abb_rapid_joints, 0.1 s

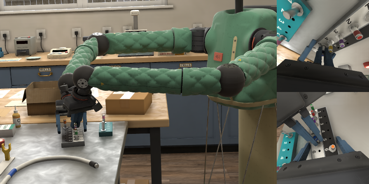R joints 93 28 -104 77 -68 35 -24, 997 1 19, 33 63 -71, 88 -47 0, 86. L joints 83 22 -80 65 99 -76 -48, 991 17 40, 1 -43 -90, 100 3 0, 8. Torso joints 570. Camera 1785 1500 511, -58 -79 -21, -80 60 -4
T_ROB_R: MoveAbsJ [92.9,28.5,-104.0,77.4,-67.9,34.8,-24.2], vmax, fine, tool0;
T_ROB_R: g_MoveTo 85.8;
T_ROB_L: MoveAbsJ [83.5,22.3,-80.0,65.3,99.4,-76.3,-47.8], vmax, fine, tool0;
T_ROB_L: g_MoveTo 8.4;
Set_torso [569.8];

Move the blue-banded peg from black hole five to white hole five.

T_ROB_R: MoveAbsJ [93.1,28.4,-104.3,77.5,-68.1,34.6,-23.6], vmax, fine, tool0;
T_ROB_R: g_MoveTo 94.8;
T_ROB_L: MoveAbsJ [83.3,22.2,-80.2,65.2,99.2,-76.1,-47.9], vmax, fine, tool0;
T_ROB_L: g_MoveTo 0.4;
